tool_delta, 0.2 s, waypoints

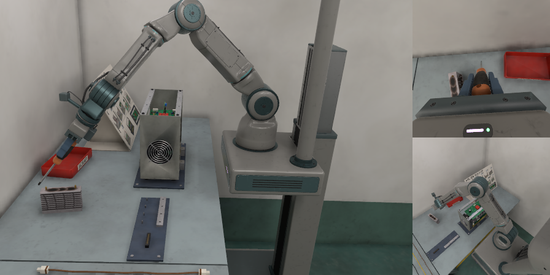R -409 488 1040, -59 81 -3, -4 0 100, 33. Base. Camera 639, 2 38 93, 100 -6 0

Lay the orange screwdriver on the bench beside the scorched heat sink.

R495499512500500500490 B500500500
